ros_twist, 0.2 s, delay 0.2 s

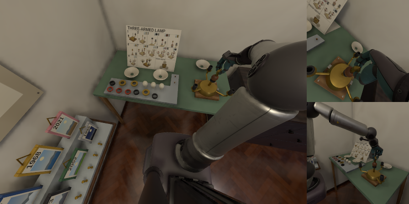R 538 -170 979, 0 0 -100, 100 9 0, 16, tips 13 32 123, 23 63 124, 5 63 124, -10 42 57, -22 40 52. Base. Camera 6 163 1427, 49 7 -87, 14 -99 0

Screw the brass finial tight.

twist: {linear: {x: 0.002, y: 0.001, z: 0.000}, angular: {x: 0.01, y: -0.02, z: -0.90}}
gripper: {position: 0.001}
thumb: {thumb_x: 0.000, thumb_y: 0.000, thumb_z: 0.000}
index: {index_x: 0.000, index_y: 0.000, index_z: 0.000}
middle: {middle_x: 0.000, middle_y: 0.000, middle_z: 0.000}
ring: {ring_x: 0.000, ring_y: 0.000, ring_z: 0.000}
little: {little_x: 0.000, little_y: 0.000, little_z: 0.000}
cmd_vel: {linear: {x: 0.000, y: 0.000}, angular: {z: 0.00}}
